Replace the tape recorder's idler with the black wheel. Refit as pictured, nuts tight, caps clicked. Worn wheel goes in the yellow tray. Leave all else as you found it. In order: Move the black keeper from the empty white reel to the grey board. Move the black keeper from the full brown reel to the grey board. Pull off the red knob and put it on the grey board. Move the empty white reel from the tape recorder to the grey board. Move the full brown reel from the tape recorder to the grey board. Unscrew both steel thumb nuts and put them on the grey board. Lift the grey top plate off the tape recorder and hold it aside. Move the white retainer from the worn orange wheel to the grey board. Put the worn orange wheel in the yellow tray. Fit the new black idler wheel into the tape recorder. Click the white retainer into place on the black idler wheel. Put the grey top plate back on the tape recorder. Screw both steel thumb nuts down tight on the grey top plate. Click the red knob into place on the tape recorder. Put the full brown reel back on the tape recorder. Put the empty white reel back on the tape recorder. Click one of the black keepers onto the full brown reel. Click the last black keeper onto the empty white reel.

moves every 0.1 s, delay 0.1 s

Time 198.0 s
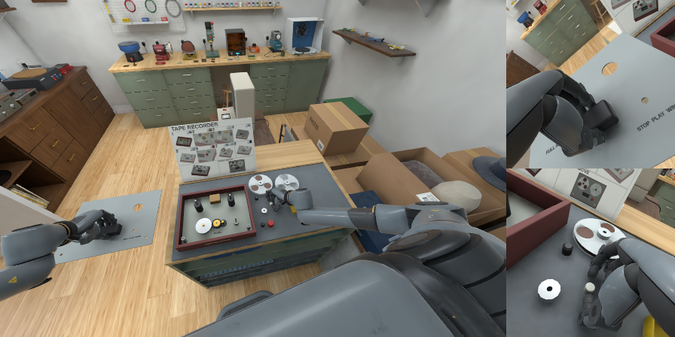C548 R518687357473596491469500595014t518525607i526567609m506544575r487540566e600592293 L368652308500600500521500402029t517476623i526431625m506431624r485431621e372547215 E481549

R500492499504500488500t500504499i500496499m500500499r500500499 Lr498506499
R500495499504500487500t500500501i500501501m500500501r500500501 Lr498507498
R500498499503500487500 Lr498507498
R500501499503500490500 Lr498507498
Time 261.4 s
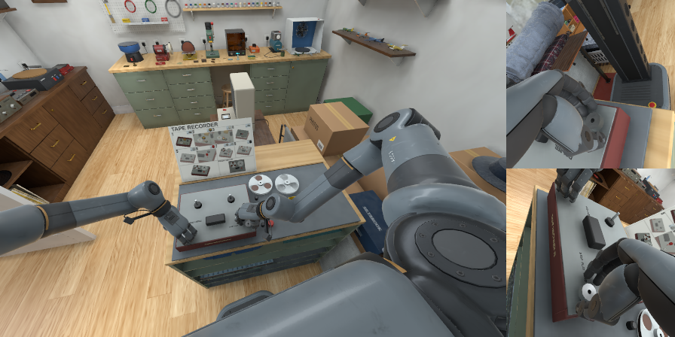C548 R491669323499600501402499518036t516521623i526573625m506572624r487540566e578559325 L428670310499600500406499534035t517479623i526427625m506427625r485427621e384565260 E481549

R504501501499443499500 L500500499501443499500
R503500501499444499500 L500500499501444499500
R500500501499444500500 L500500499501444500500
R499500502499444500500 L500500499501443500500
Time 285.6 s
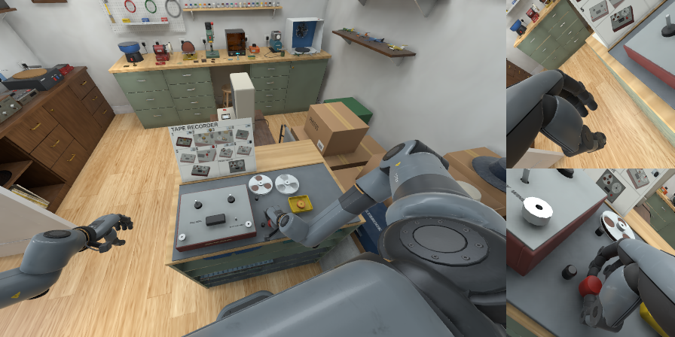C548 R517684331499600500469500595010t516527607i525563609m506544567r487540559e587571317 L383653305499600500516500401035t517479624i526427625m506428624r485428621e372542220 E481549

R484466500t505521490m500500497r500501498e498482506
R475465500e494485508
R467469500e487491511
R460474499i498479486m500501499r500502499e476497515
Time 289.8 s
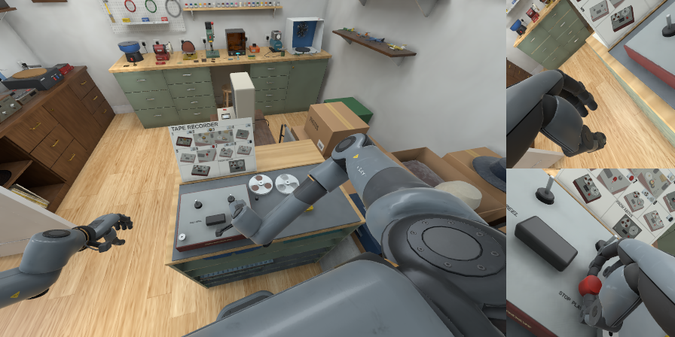C548 R479673330499600500470500595011t517527608i526564609m506545563r486543556e561576327 L383653305500600500516500401035t517479624i526427625m506428624r485428621e372541220 E481549

R501497500t500498500i500502500
R500491500t500498500i500502500
R500483501t500497500i500502500e503488503
R503478504t501491501i501508499m500499504r500498504e506482504
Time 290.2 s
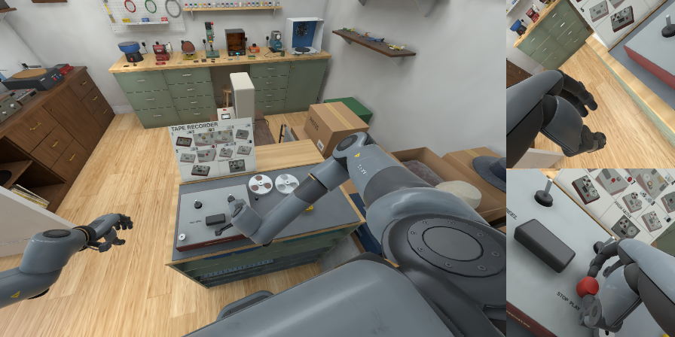C548 R479669330499600500470500595015t517525608i526567609m506545563r486543556e562574328 L383653305499600500516500401035t517479624i526427625m506428624r485428621e372541220 E481549

R505478510t501492499i501509499m500500506r500497506 L500500499
R512484524m500500506r500498507
R519491538t500498499m500500506r500499506
R523500545m500500505r500500504e518484497 L500500500
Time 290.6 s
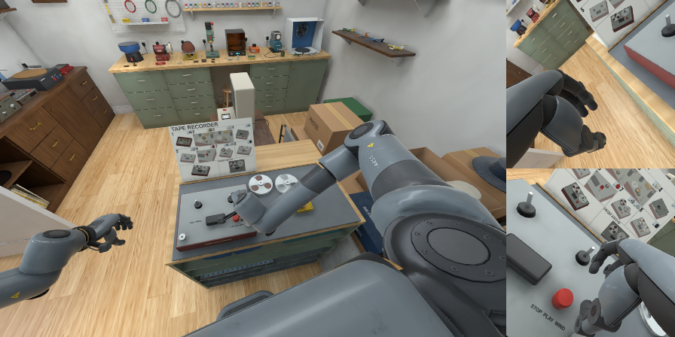C548 R484662340499600500470500595027t518517607i527576609m506544570r487540563e569566328 L383653305500600500516500401035t517479624i526427625m506428624r485428621e372541221 E481549

R524506547500499500500m500499505r500500503e514488497
R524511546e510494497
R524514545e508498497
R524515545
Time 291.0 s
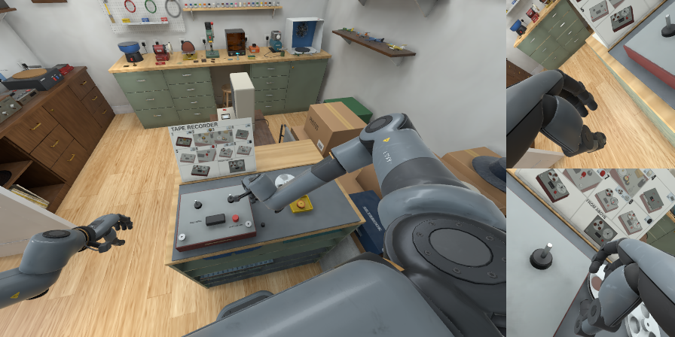C548 R494666361500600500469500595027t518517607i527576609m506543575r487540566e573563327 L383653305499600500516500401035t517479624i526427625m506428624r485428621e372542220 E481549

R523516545
R522517544
R521519540
R517516531
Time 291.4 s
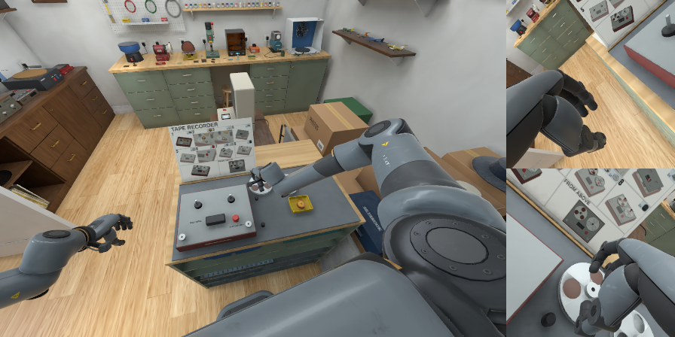C548 R504674380500600499469500595027t518517607i527576609m506543575r487540566e572567326 L383653305499600500516500401035t517479624i526427625m506428624r485428621e372542220 E481549

R511512521e493508501 L500500500
R505506510
R501502503
hold
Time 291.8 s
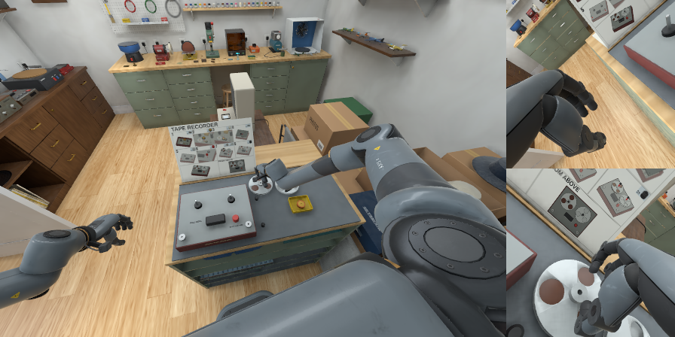C548 R507678386499600500469500595027t518517607i527576609m506543575r487540566e571569326 L383653305499600500516500401035t517479624i526427625m506428624r485428621e372542220 E481549

hold
R500509499
R499517499
R499519499
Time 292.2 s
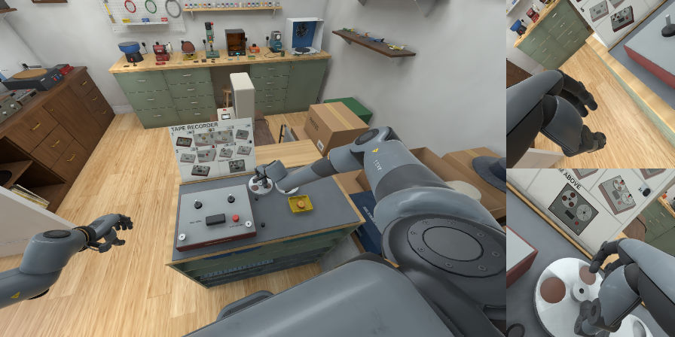C548 R507682386499600500469500595027t518517607i527576609m506543575r487540566e569573326 L383653305499600500516500401035t517479624i526427625m506428624r485428621e372542220 E481549

R499515500
R500508499
R501502499
hold
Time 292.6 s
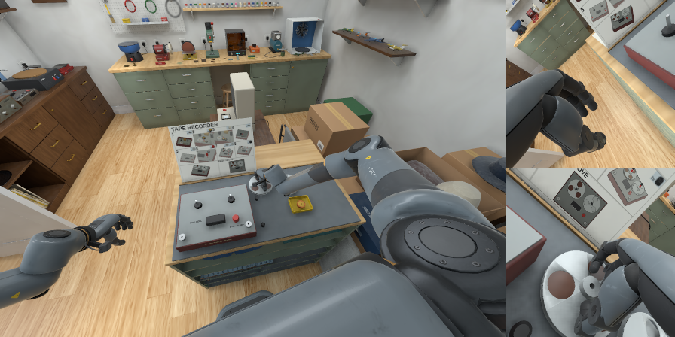C548 R507686386499600500469500595027t518517607i527576608m506543575r487540566e568576325 L383653305499600500516500401035t517479624i526427625m506428624r485428621e372542220 E481549

hold
Rt500503500i500498500
Rt500505500i500495500
hold
Ri500496500
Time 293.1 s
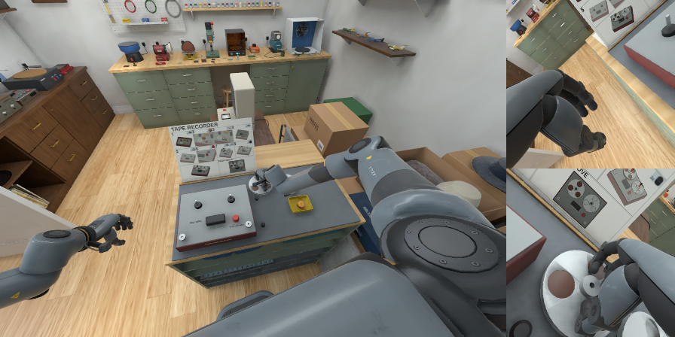C548 R507686386499600500469500595022t518520607i526573608m506543575r487540566e569576325 L383653305499600500516500401035t517479624i526427625m506428624r485428621e372542220 E481549

Rt500502500i500496500
Rt500502500i500496500
Rt500502500i500496500
Rt500503500i500496500
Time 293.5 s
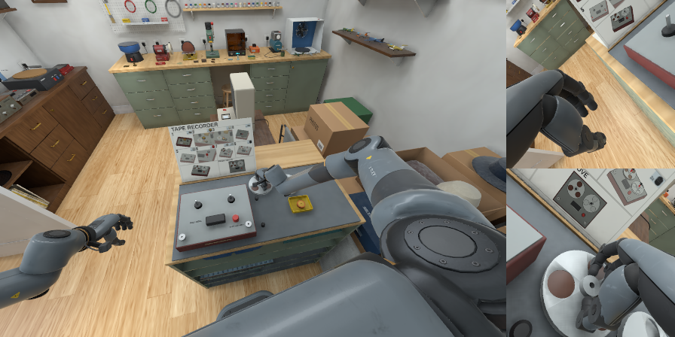C548 R507686386499600500469500595017t518523607i526568608m506543575r487540566e569576325 L383653305499600500516500401035t517479624i526427625m506428624r485428621e372542220 E481549

Rt500503500i500496500
R500500500t499503500i500501500
Rt500501499i500498499
Rt500506498i499493497m500500498r500500498
Rt501511496i499487494m500500497r500500497
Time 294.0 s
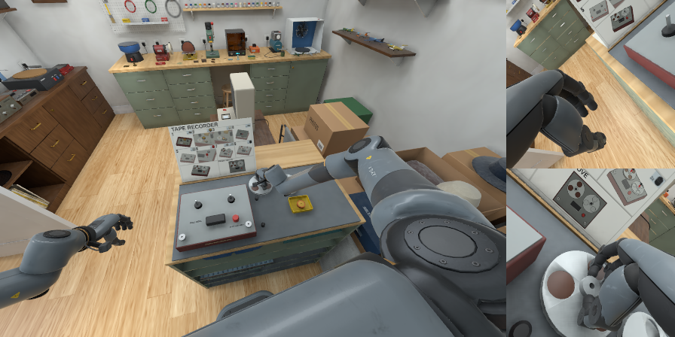C548 R507686386499600500469500595013t517525607i526566608m506543575r487540566e568576325 L383653305499600500516500401035t517479624i526427625m506428624r485428621e372542220 E481549

R500499500
R500492500t502513496i499487495m500500497r500500497
R499483500i499487494m500500497r500500497
R496472498t502514495i499486494m500500497e506475505
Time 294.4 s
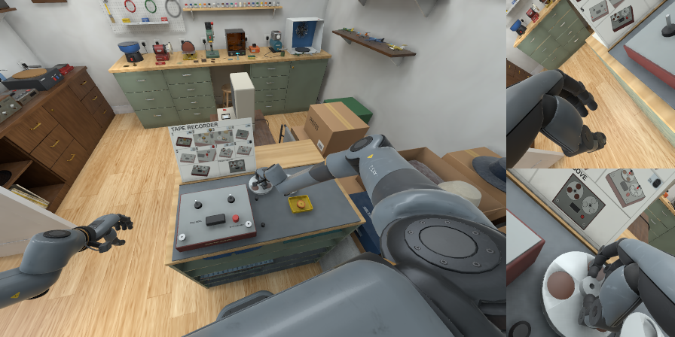C548 R506682386499600500469500595012t517526608i526565609m506544571r487540562e570574325 L383653305499600500516500401035t517479624i526427625m506428624r485428621e372542220 E481549

R491462495i499485492m500500497r500500497e506468506
R483457491t503515494m500500497e501467507
R474459485m500500497r500501497
R466464481m500500497
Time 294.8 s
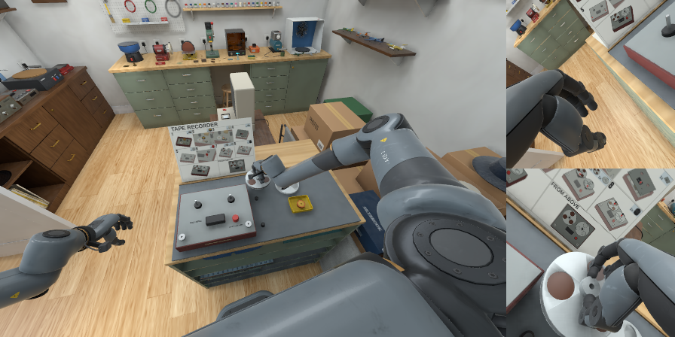C548 R499665382499600500469499595012t517526608i526565609m506544567r487541559e571560328 L383653305499600500516500401035t517479624i526427625m506428624r485428621e372541220 E481549

R460470478
R456477477m500501498r500501499e478489508
R454482476e471493509
R454487475e471498507
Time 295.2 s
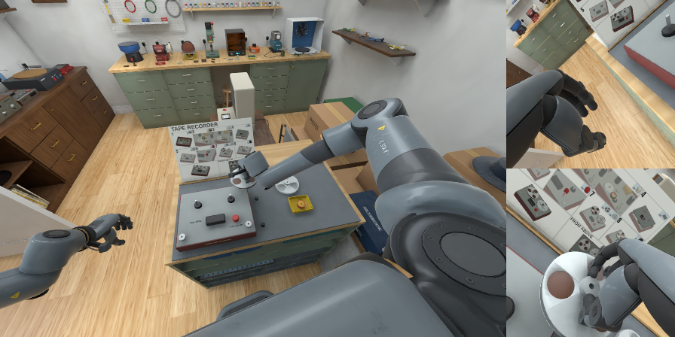C548 R481654371499600500469500595012t517526608i526565609m506544564r487542557e562555331 L383653305499600500516500401035t517479624i526427625m506428624r485428621e372542220 E481549

R453490475e468502506
R453493475e463504505
R453496475e461507503
R453499474e461510500
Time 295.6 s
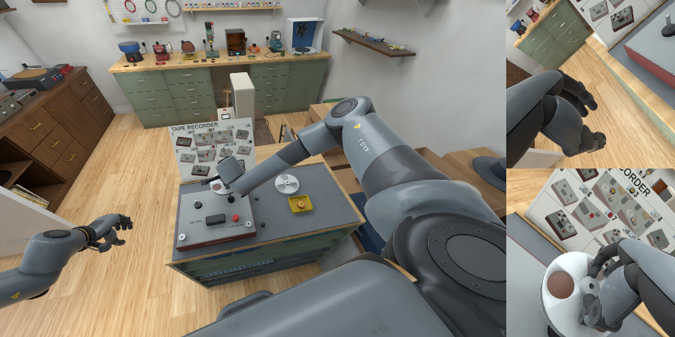C548 R460651360499600500469500595012t517526608i526565609m506545564r487542557e547557333 L383653305499600500516500401035t517479624i526427625m506428624r485428621e372541220 E481549

R453502475e460512497
R454506475e459513494
R458509477e461516491
R468511482e470515491
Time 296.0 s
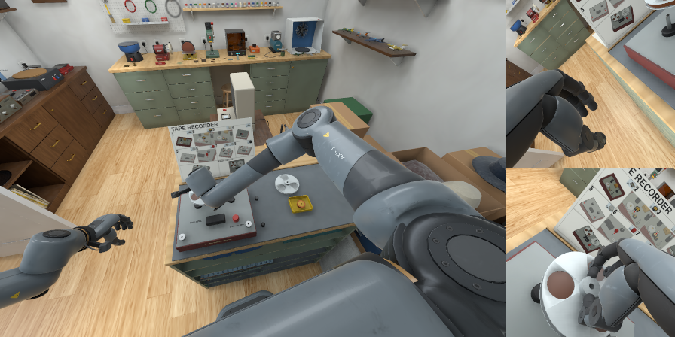C548 R440654349500600499469500595012t517526608i526565609m506545564r487542557e529563330 L383653305499600500516500401035t517479624i526427625m506428624r485428621e372542220 E481549

R480512488e479513492
R491508495e490506496
Re497501499
hold
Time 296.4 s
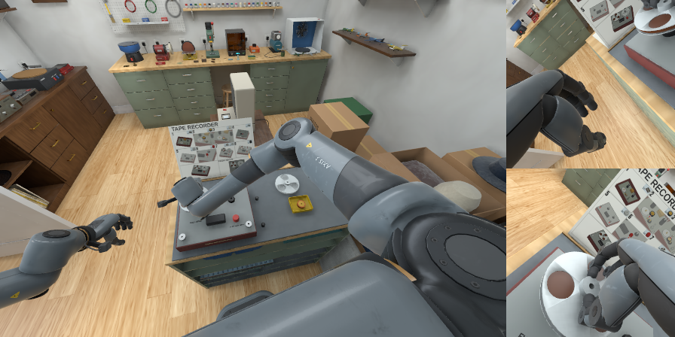C548 R435658346500600500469500595012t517526608i526565609m506545564r487542557e523566328 L383653305500600500516500401035t517479624i526427625m506428624r485428621e372541220 E481549

hold
hold
R500501500
R500503500
